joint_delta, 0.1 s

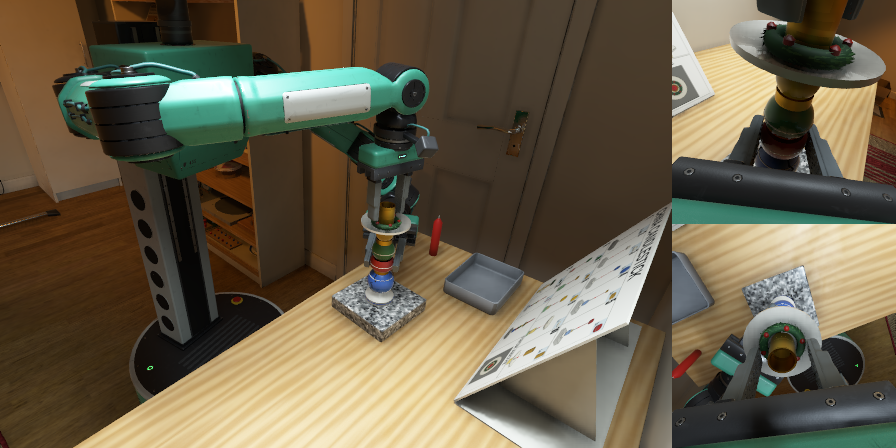R joints 98 23 -92 79 -82 93 -100, 672 -100 233, -1 0 -100, -43 -90 1, 50. L joints 56 22 -67 84 101 -30 -45, 673 -100 118, 25 -92 -30, -97 -26 0, 45. Torso joints 609. Base. Camera 911 -691 541, -44 76 -48, 86 51 2

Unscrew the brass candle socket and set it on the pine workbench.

R512500481502511488775500 L500500500500500500500490 B500500500
